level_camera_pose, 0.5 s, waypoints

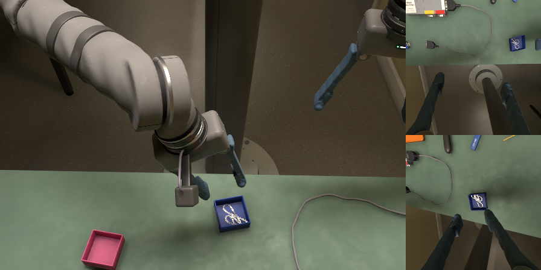R 28 536 311, 34 94 7, -92 34 -18, 50. L 259 435 392, 0 100 0, -98 0 21, 124. Camera 675, 0 79 61, 100 0 0
R507634328534594507408534482050 L565609348500600500402500521124

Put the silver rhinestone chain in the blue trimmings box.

R507633328534594507408534482050
